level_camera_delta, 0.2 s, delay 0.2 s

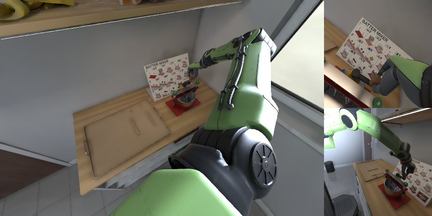R 219 502 667, 2 100 -1, -58 2 81, 11, tips 14 28 124, 15 64 125, 7 45 70, -10 41 62. Base. Head -41 53. Camera 725, 0 80 61, 100 0 0

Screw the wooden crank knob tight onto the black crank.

R500500500500500500507t493497500i507504500m500500499r500500500 B500500500 E500500
